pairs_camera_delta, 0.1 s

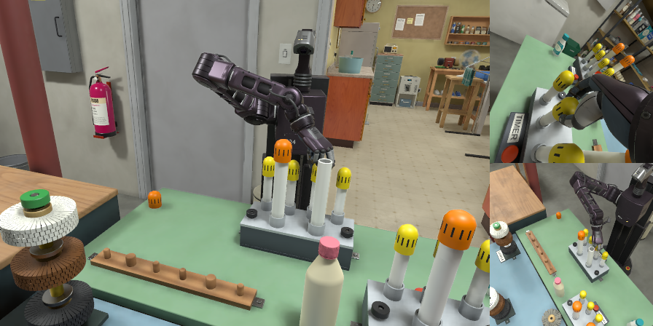R 202 16 887, 2 91 40, 68 28 -67, 28, tips 12 18 104, 20 59 105, 5 59 104, -8 36 47, -19 35 43. Base. Camera 1451, 3 -93 -37

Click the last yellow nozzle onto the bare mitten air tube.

position x=-1 y=+5 z=+3 rotation rx=+0.2 ry=-0.1 rz=+0.2 grip=-16 thumb thumb_x=+5 thumb_y=+42 thumb_z=-21 index index_x=-3 index_y=-23 index_z=-8 middle middle_x=-1 middle_y=-21 middle_z=-9 ring ring_x=+0 ring_y=+0 ring_z=-1 little little_x=+0 little_y=+0 little_z=+0 | base forward=+0 left=+0 turn_left=+0.0
